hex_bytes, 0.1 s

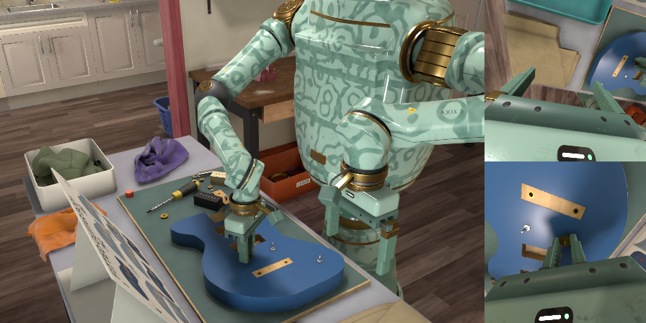R -12 663 862, 0 100 0, -46 0 -89, 20. L 172 469 623, 0 100 1, -50 -1 87, 110. Base. Camera 733, -1 44 90, 100 3 0

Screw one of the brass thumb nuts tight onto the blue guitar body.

800800800804803A91FFF800800800800800800000800800800
